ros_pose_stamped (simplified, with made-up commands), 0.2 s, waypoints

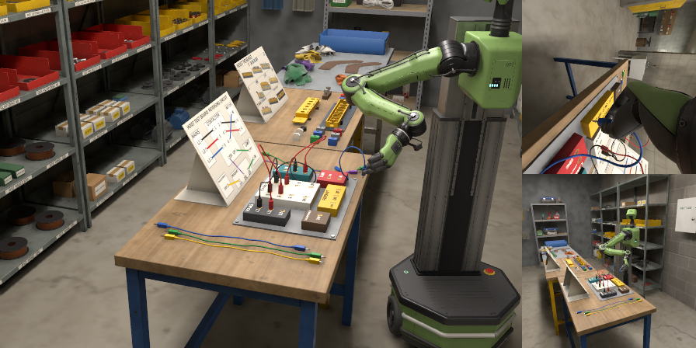R 316 -481 902, -24 -77 -59, 97 -19 -14, 1, tips 15 37 124, 16 59 126, 7 45 62, -10 43 56. Base. Camera 2155 -878 1676, -92 2 -40, 2 100 1
pose: {position: {x: 0.3164, y: -0.4811, z: 0.9017}, orientation: {x: 0.669, y: 0.590, z: -0.385, w: 0.236}}
gripper: {position: 0.0008}
thumb: {thumb_x: 0.0155, thumb_y: 0.0365, thumb_z: 0.1241}
index: {index_x: 0.0155, index_y: 0.0593, index_z: 0.1262}
middle: {middle_x: 0.0068, middle_y: 0.0454, middle_z: 0.0624}
ring: {ring_x: -0.0101, ring_y: 0.0435, ring_z: 0.0559}
base: {forward: 0.0000, left: 0.0000, turn_left: 0.000}

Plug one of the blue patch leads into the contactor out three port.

pose: {position: {x: 0.3180, y: -0.5073, z: 0.9109}, orientation: {x: 0.712, y: 0.528, z: -0.404, w: 0.225}}
gripper: {position: 0.0000}
thumb: {thumb_x: 0.0174, thumb_y: 0.0536, thumb_z: 0.1176}
index: {index_x: 0.0185, index_y: 0.0418, index_z: 0.1197}
middle: {middle_x: 0.0067, middle_y: 0.0455, middle_z: 0.0624}
ring: {ring_x: -0.0101, ring_y: 0.0431, ring_z: 0.0559}
